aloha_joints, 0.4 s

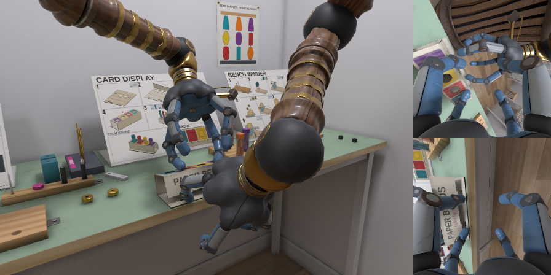R joints 2 42 -130 95 -1 -102 -7, 388 75 -10, 73 -11 -67, -42 70 -57, 110, tips 0 -65 179, 65 0 179, 0 65 179, -64 1 179. L joints 28 57 -106 85 88 -100 93, 432 83 106, -63 17 -75, -71 -51 48, 99, tips 0 60 179, 60 -1 178, -1 -59 178, -60 0 179. Torso joints 537. Base. Camera -33 361 283, 82 -51 -25, -53 -85 -2
[0.490, 0.991, -1.859, 1.485, 1.541, -1.745, 1.618, 0.50, 0.000, 0.060, 0.179, 0.060, -0.001, 0.178, -0.001, -0.059, 0.178, -0.060, 0.000, 0.179, 0.037, 0.730, -2.265, 1.652, -0.023, -1.780, -0.117, 0.56, 0.000, -0.065, 0.179, 0.065, 0.000, 0.179, 0.000, 0.065, 0.179, -0.064, 0.001, 0.179, 0.537, 0.000, 0.000, 0.000]

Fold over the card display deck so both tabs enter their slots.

[0.579, 0.945, -1.819, 1.435, 1.640, -1.715, 1.632, 0.51, 0.000, 0.059, 0.179, 0.060, -0.001, 0.178, 0.001, -0.059, 0.179, -0.060, 0.000, 0.178, 0.088, 0.772, -2.357, 1.703, -0.069, -1.686, -0.079, 0.57, 0.000, -0.064, 0.179, 0.065, 0.000, 0.179, 0.000, 0.065, 0.179, -0.049, 0.009, 0.177, 0.537, 0.000, 0.000, 0.000]
